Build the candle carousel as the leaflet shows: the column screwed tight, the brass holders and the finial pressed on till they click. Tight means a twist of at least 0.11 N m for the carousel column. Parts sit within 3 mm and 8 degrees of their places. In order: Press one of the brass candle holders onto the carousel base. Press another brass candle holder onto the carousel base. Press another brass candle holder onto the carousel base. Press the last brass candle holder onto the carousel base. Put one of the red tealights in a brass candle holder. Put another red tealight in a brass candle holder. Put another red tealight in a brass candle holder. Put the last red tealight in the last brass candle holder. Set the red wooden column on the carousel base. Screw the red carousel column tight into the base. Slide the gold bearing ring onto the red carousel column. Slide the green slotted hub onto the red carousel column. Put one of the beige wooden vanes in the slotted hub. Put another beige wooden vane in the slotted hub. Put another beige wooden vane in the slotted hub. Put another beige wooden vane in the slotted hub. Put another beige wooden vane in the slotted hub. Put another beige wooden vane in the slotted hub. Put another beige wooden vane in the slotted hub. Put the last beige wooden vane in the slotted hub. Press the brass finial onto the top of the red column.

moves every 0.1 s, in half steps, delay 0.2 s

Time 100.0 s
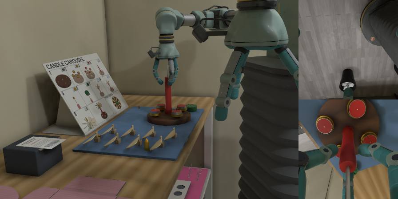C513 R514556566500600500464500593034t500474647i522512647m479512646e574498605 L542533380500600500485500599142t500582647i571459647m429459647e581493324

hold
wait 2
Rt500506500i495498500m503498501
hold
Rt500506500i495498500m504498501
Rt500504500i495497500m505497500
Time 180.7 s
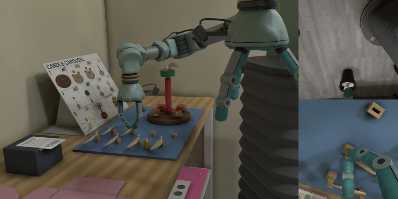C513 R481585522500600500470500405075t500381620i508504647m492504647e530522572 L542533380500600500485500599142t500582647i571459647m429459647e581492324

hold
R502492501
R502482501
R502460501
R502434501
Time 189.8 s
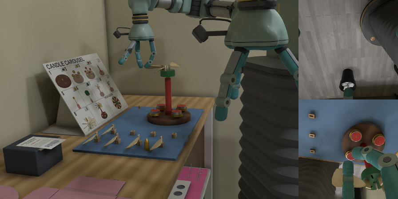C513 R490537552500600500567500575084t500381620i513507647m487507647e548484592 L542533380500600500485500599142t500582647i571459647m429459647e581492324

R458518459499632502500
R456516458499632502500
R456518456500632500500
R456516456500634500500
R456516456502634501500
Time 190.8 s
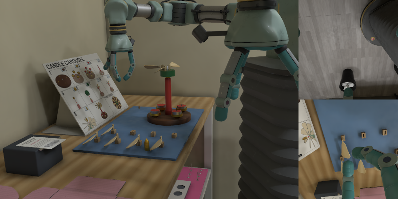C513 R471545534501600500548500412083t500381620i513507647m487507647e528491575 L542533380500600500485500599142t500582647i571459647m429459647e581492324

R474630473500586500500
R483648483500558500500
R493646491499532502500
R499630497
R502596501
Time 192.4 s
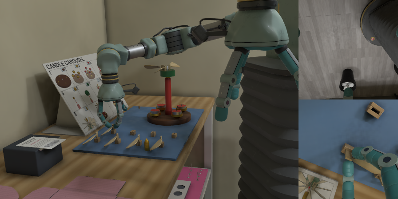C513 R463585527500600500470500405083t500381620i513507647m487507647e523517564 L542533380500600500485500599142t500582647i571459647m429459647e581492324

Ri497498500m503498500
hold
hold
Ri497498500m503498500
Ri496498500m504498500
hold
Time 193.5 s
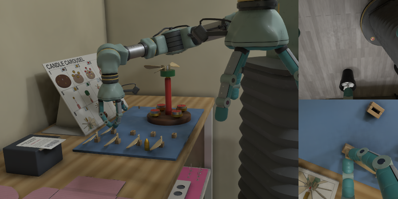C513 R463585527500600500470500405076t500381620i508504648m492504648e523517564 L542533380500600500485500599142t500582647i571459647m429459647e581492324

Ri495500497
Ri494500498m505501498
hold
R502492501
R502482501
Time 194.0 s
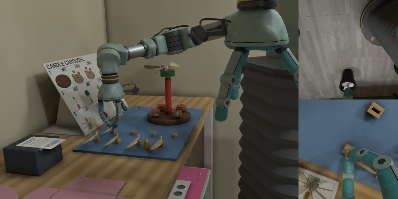C513 R463585527500600500470500405076t500381620i508505647m492505647e523517564 L542533380500600500485500599142t500582647i571459647m429459647e581492324

R502462501
R502438501
R504406501500498500500
R508378503500496500500
R512356507500492500500
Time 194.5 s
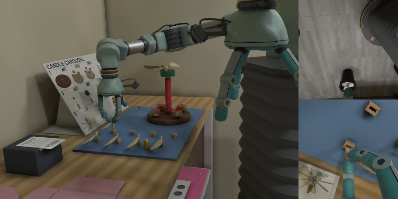C513 R463579527500600500470500405076t500381620i507505647m492505647e523515565 L542533380500600500485500599142t500582647i571459647m429459647e581492324

R521348512500488500500
R532346518500480500500
R545352527500470500500
R566368539501454498500
R588392556501438498500
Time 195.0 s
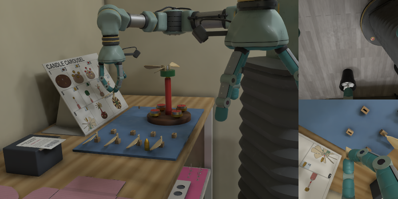C513 R466550529499600500478500403076t500381620i507505647m492505647e524499569 L542533380500600500485500599142t500582647i571459647m429459647e581492324

R609418568501424498500
R623438577498414499500
R628450581499410497500
R630454582501408498500
R630456582501408498500
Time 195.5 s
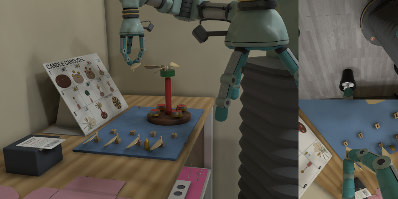C513 R485531542499600500526500403076t500381620i507505647m492505647e537486584 L542533380500600500485500599142t500582647i571459647m429459647e581492324

R632460581501406498500
R624482575501412498500
R608518565501422498500
R580548549501442498500
R547560528501466498500
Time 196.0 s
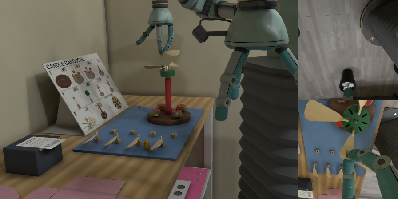C513 R511524559499600500579501439076t500381620i507505647m492505647e562486600 L542533380500600500485500599142t500582647i571459647m429459647e581492324

R519548511
R506528502
hold
R503500499500500500500
hold
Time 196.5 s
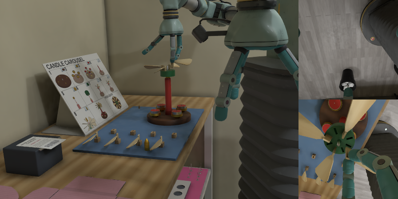C513 R519533564500600500590500456076t500381620i507505647m492505647e573493604 L542533380500600500485500599142t500582647i571459647m429459647e581492324

hold
R502502501
R502506501
R502508501
R504508501
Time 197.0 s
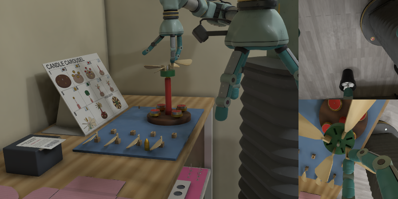C513 R519534564500600500590500456076t500381620i507505647m492505647e574493604 L542533380500600500485500599142t500582647i571459647m429459647e581492324

R503508499
R503508499
hold
hold
hold
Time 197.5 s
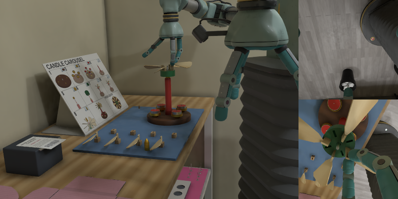C513 R519536564500600500590500456076t500381620i507505647m492505647e574493605 L542533380500600500485500599142t500582647i571459647m429459647e581492324

hold
R503506499
R503514499
R503514499
hold
R502500501
hold
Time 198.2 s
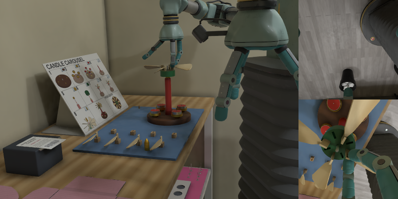C513 R519538564500600500590500456076t500381620i507505647m492505647e574494605 L542533380500600500485500599142t500582647i571459647m429459647e581492324

hold
Ri503502500m497502500
hold
Rm497502500
Ri503502500m497502500
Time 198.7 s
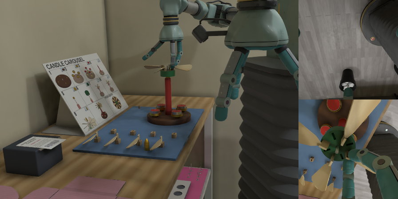C513 R519539564500600500590500456076t500381620i508505647m491505647e575494605 L542533380500600500485500599142t500582647i571459647m429459647e581492324

Ri503501500m498501500
Ri503501500
Rm499500500
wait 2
R508476496
R510456489500504500500
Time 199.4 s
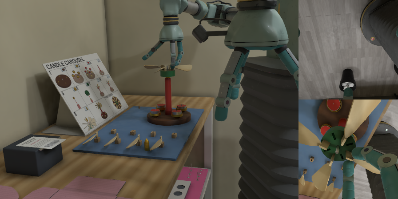C513 R519539564500600500590500456083t500381620i513508647m487507647e575494605 L542533380500600500485500599142t500582647i571459647m429459647e581492324

R502440460500518500500
R488444427500538500500
R466476396500558500500e405454463
R449512379500570500500
R437544370500578500500
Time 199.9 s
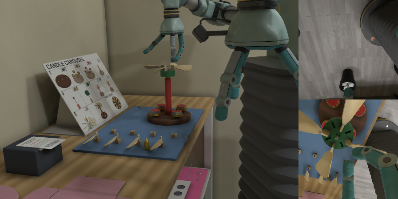C513 R519531559500600500586500449083t500381620i513508647m487507647e570491603 L542533380500600500485500599142t500582647i571459647m429459647e581492324

R434560367498582499500
R432566366498584499500
R430566366497586501500
R430566366499586502500
R430568366499584502500
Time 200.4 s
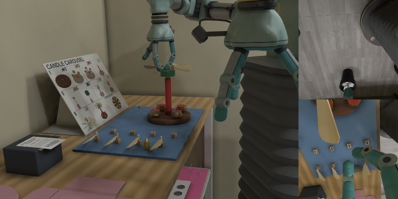C513 R507538533501600500547500412083t500381620i513508647m487507647e546487591 L542533380500600500485500599142t500582647i571459647m429459647e581492324

R434578373499580502500
R440594384499572502500
R453616408499560502500
R465634432499544502500
R478636460499528502500
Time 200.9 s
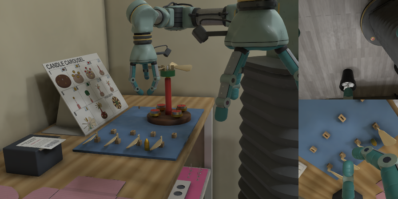C513 R492554506501600500491500400083t500381620i513508647m487507647e523496569 L542533379500600500485500599142t500582647i571459647m429459647e581492324

R491624479499516502500
R498596495
R500566500e502536490
R501536503
hold
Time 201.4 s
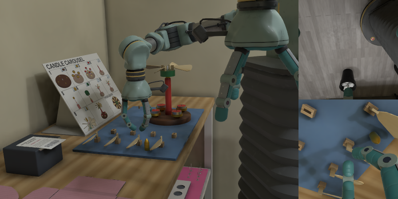C513 R487580496501600500470501405083t500381620i513508647m487507647e519514558 L542533379500600500485500599142t500582647i571459647m429459647e581492324

hold
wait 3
R501498503
R500498504
hold
hold
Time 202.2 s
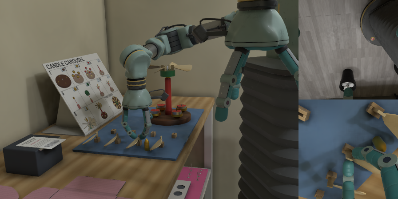C513 R487585496500600500470500405083t500381620i513508647m487507647e519516558 L542533379500600500485500599142t500582647i571459647m429459647e581492324

hold
Ri497498500m503498500
hold
Ri497498500m503498500
Ri497498500m504498500
Ri496498499m504498499
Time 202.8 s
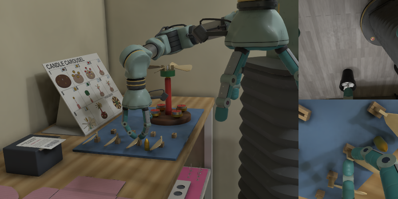C513 R487585496500600500470500405081t500381620i511507647m489506647e519516558 L542533379500600500485500599142t500582647i571459647m429459647e581492324

hold
hold
Ri496498499m503499499
Rm504498498
Ri496498499m505498498
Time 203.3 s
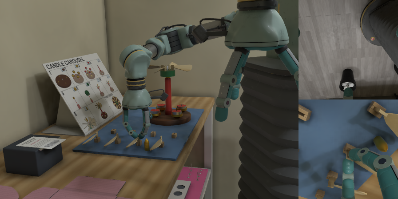C513 R487585496500600500470500405076t500381620i509505647m492504647e519516558 L542533379500600500485500599142t500582647i571459647m429459647e581492324

Ri495499498m506498497
Ri494499498m507499497
Ri493500497m508500497
hold
R502492501
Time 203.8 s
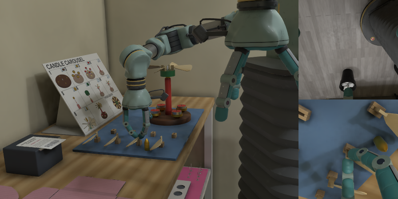C513 R487585496500600500470500405075t500381620i508504647m492503647e519516558 L542533379500600500485500599142t500582647i571459647m429459647e581492324

R502480501
R502456501
R504428501
R503394503500498500500
R504364506500494500500
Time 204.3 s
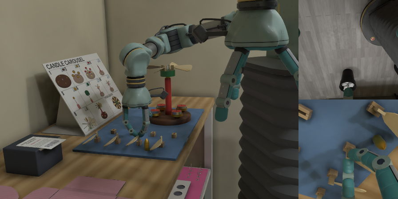C513 R487583496500600500469500405075t500381620i508504647m493504647e519514559 L542533379500600500485500599142t500582647i571459647m429459647e581492324

R504344512500486500500
R506334519500476500500
R506340534500456500500
R510354553500428500500
R512386573501402498500
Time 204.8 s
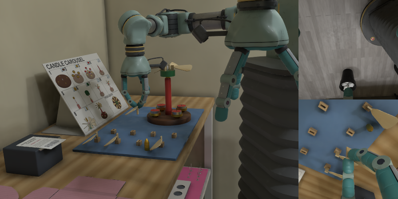C513 R487557498500600500476500403075t500381620i508504647m493504647e518499561 L542533379500600500485500599142t500582647i571459647m429459647e581492324

R515424587501384498500
R517454594501374498500
R520470597500368500500
R520474595500366500500
R523476594500366500500
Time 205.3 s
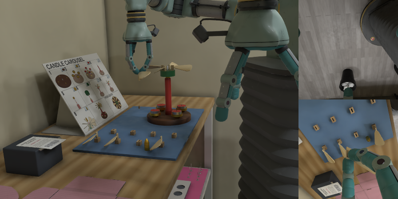C513 R489534512500600500540500408075t500381620i508504647m493504647e527482572 L542533379500600500485500599142t500582647i571459647m429459647e581492324

R528476591502366501500
R531476590502368501500
R533474589502368501500
R536474588501368498500
R538474587501366498500
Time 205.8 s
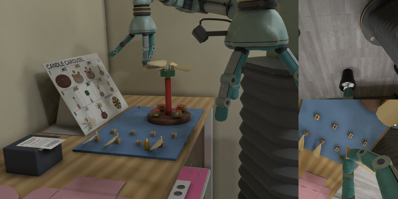C513 R493530531499600500598500480075t500381620i508504647m493504647e540478584 L542533380500600500485500599142t500582647i571459647m429459647e581492324

R540474587501366498500
R543474584500368500500
R546476583502370501500
R547478579502372501500
R548480577502374501500
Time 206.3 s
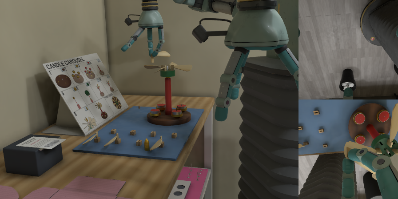C513 R501525549500600500574500568075t500381620i508504647m493504647e554477594 L542533380500600500485500599142t500582647i571459647m429459647e581492324

R548490573501378498500
R545520568501386498500
R539550557501404498500
R527566538500436500500
R515562518500466500500
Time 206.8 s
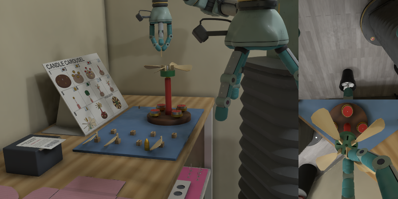C513 R510523566500600500495500600075t500381620i508504647m493504647e568483602 L542533380500600500485500599142t500582647i571459647m429459647e581492324

R507538505
R504518500
hold
hold
hold
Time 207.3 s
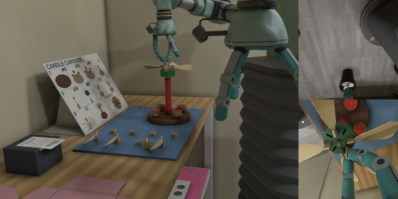C513 R513534571500600500466500594075t500381620i508504647m493504647e573490604 L542533380500600500485500599142t500582647i571459647m429459647e581492324

hold
hold
R503496497
hold
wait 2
R501500498
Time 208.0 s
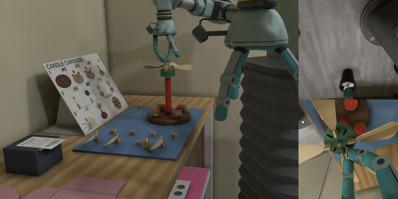C513 R513534570500600500466500594075t500381620i508504647m493504647e573490604 L542533380500600500485500599142t500582647i571459647m429459647e581492324

R501504498
R501508498
R503510499
R504510500
R504508500
hold
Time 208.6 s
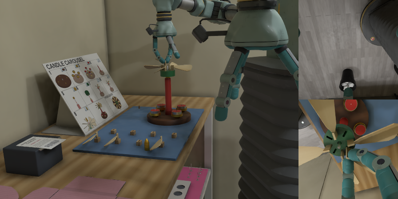C513 R513535570500600500466500594075t500381620i508504647m493504647e573491604 L542533380500600500485500599142t500582647i571459647m429459647e581492324

R503500499
hold
hold
R503506499
R503514499
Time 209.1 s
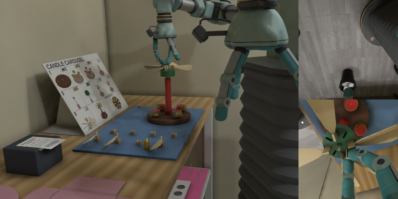C513 R513536570500600500466500594075t500381620i508504647m493504647e573491604 L542533380500600500485500599142t500582647i571459647m429459647e581492324

R503514499
hold
hold
hold
Ri503502500m497502500
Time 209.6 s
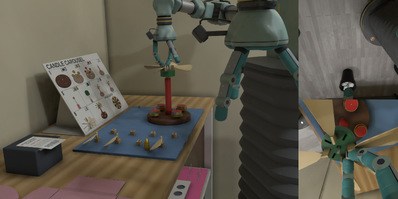C513 R513539570500600500466500594075t500381620i508504647m493504647e573492604 L542533380500600500485500599142t500582647i571459647m429459647e581492324

hold
Ri503502500
Ri503502500m497502500
Ri503502500m497502500
Ri502501500
hold
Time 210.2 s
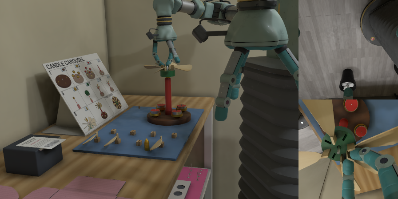C513 R513539570500600500466500594079t500381620i511506647m490506647e574492604 L542533380500600500485500599142t500582647i571459647m429459647e581492324

Ri502500501m498500501
Ri503500501m497500501
hold
Rm497500502
Ri504500502
hold
